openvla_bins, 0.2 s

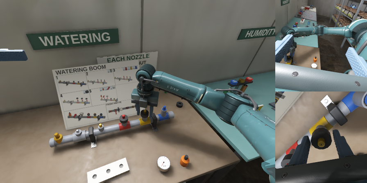R 33 102 605, 1 80 60, 97 13 -19, 47. L -228 -37 214, 98 -7 20, 20 59 -78, 110. Base. Camera 548, 0 -80 -60

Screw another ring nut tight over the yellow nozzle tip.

128 128 128 128 61 77 109 128 128 128 128 128 128 255 128 128 128
